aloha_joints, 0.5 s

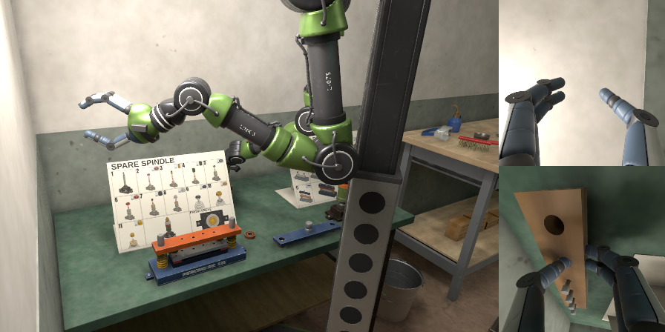R joints 12 -5 70 -47 -21 -106, 485 -321 819, 27 4 -96, -71 69 -17, 14, tips 0 -20 145, 12 12 146, -12 10 146. L joints 17 -20 139 0 -66 0, 512 354 1285, 96 29 4, 4 1 -100, 50, tips 0 35 145, 12 -33 146, -12 -33 147. Torso joints 837. Base. Camera -31 983 1489, 25 -90 -37, -96 -28 4
[0.305, -0.353, 2.426, 0.006, -1.154, -0.007, 0.40, 0.000, 0.035, 0.145, 0.012, -0.033, 0.146, -0.012, -0.033, 0.147, 0.204, -0.087, 1.217, -0.822, -0.375, -1.853, 0.11, 0.000, -0.020, 0.145, 0.012, 0.012, 0.146, -0.012, 0.010, 0.146, 0.837, 0.000, 0.000, 0.000]

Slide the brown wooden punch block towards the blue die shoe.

[0.305, -0.353, 2.425, 0.005, -1.154, -0.007, 0.40, 0.000, 0.035, 0.145, 0.012, -0.033, 0.146, -0.012, -0.033, 0.146, 0.201, -0.092, 1.225, -0.821, -0.376, -1.855, 0.14, 0.000, -0.023, 0.145, 0.012, 0.014, 0.146, -0.012, 0.013, 0.146, 0.837, 0.000, 0.000, 0.000]
